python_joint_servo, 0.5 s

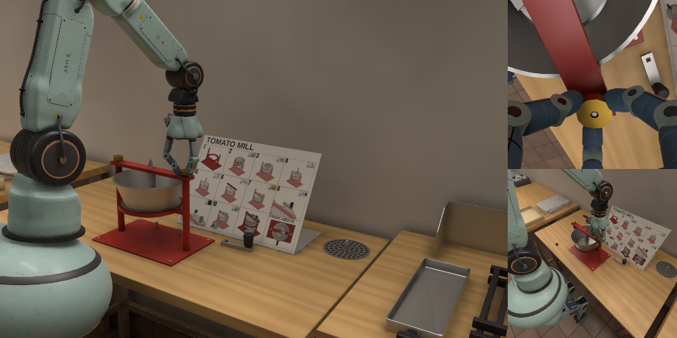R joints 13 1 126 3 46 36, 329 -78 241, -1 0 -100, 63 -78 -1, 22, tips 0 -17 146, 17 10 146, -17 10 146. Torso joints 259. Base. Camera -696 -895 616, 83 49 -27, 51 -86 3
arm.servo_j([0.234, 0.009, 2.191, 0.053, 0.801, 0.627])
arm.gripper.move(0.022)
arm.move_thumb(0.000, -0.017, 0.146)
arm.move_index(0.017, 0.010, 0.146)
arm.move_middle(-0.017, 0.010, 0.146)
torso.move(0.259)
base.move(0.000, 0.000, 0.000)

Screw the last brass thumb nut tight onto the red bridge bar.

arm.servo_j([0.242, 0.006, 2.192, 0.053, 0.799, 1.385])
arm.gripper.move(0.019)
arm.move_thumb(0.000, 0.013, 0.126)
arm.move_index(-0.020, -0.008, 0.117)
arm.move_middle(0.015, -0.012, 0.118)
